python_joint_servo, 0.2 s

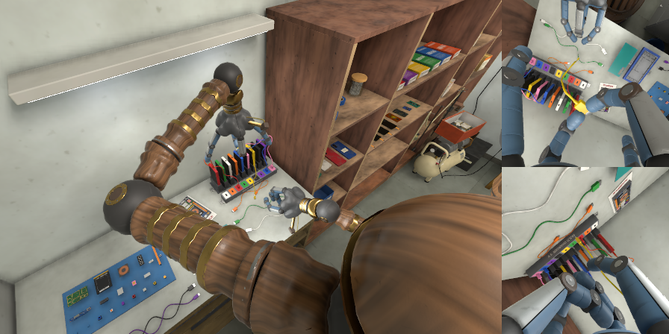R joints -14 -21 -9 114 -17 -32 15, 587 -37 158, 85 23 -47, 45 12 88, 0, tips 0 33 116, 17 0 179, 1 -8 152, -17 0 179. L joints 28 75 -79 98 78 -100 48, 682 44 422, -1 -4 -100, -95 31 0, 10, tips 0 15 162, 117 0 177, 0 -15 162, -119 0 176. Torso joints 642. Base. Camera 138 368 1020, 55 -38 -74, -59 -81 -3
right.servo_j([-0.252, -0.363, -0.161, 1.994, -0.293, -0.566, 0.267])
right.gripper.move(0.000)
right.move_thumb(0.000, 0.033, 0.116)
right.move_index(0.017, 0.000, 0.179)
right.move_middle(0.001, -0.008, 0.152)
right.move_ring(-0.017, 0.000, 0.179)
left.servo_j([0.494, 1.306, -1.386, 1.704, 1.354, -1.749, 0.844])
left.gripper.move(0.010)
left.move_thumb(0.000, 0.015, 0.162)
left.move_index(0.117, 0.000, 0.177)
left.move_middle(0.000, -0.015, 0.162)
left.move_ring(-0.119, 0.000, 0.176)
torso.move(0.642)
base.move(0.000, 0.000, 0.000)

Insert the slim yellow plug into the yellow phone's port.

right.servo_j([-0.126, -0.354, -0.300, 1.939, -0.510, -0.533, 0.461])
right.move_thumb(0.000, 0.035, 0.122)
right.move_index(0.018, 0.000, 0.179)
right.move_middle(0.000, -0.020, 0.140)
left.gripper.move(0.000)
left.move_thumb(0.000, 0.002, 0.151)
left.move_middle(0.000, 0.005, 0.145)
left.move_ring(-0.120, 0.000, 0.176)
